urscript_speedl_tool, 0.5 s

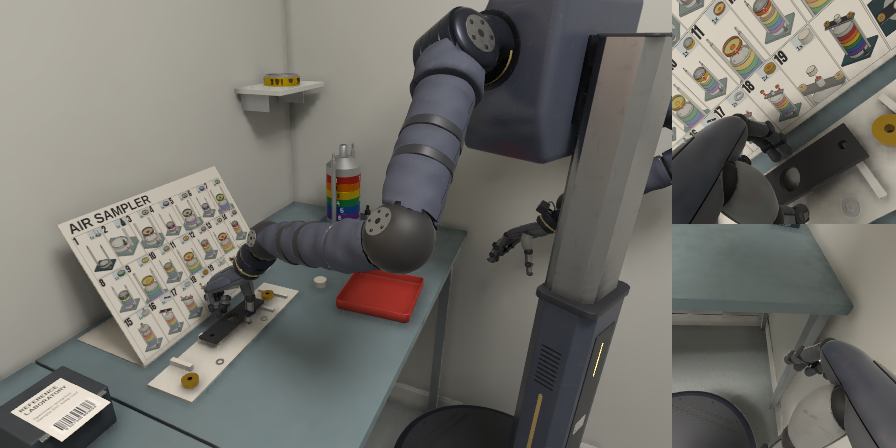R 477 585 1066, -25 93 -28, -59 8 81, 96, tips 15 -12 123, 21 106 124, 4 106 125, -13 107 122, -28 104 102. L -218 540 776, -1 100 -3, 91 0 -42, 54, tips 15 -12 124, 24 -81 125, 6 -82 126, -10 -40 66, -21 -39 59. Camera 572, 0 40 92, 100 1 0

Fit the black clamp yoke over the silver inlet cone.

speedl(in_tool([0.000, 0.000, 0.000, 0.00, 0.00, 0.00]), a=5) # right
rq_move(0) # right
set_thumb([0.000, 0.000, 0.000]) # right
set_index([0.000, 0.000, 0.000]) # right
set_middle([0.000, 0.000, 0.000]) # right
set_ring([0.000, 0.000, 0.000]) # right
set_little([0.000, 0.000, 0.000]) # right
speedl(in_tool([0.001, 0.000, 0.008, 0.00, 0.00, 0.00]), a=5) # left
rq_move(139) # left
set_thumb([0.000, -0.012, 0.000]) # left
set_index([0.000, 0.010, 0.000]) # left
set_middle([0.000, 0.010, 0.000]) # left
set_ring([0.000, 0.000, 0.000]) # left
set_little([0.000, 0.000, 0.000]) # left
